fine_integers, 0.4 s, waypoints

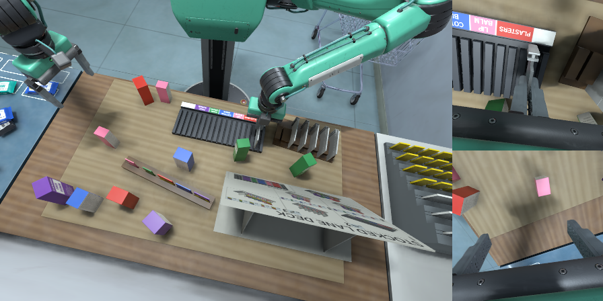R 515 -365 253, -1 0 -100, 92 -38 -1, 110. L 499 169 88, 0 1 -100, 16 99 1, 3. Base. Camera 876 19 728, -39 5 -92, -3 100 7
51475,-36494,25345,-26081,-17442,58,11000,49939,16930,8777,2561,31287,98,320,0,0,0

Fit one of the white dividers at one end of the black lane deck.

51503,-36518,25319,-26082,-17441,63,11000,49930,16685,7125,2575,31267,52,35,-2,-1,-2
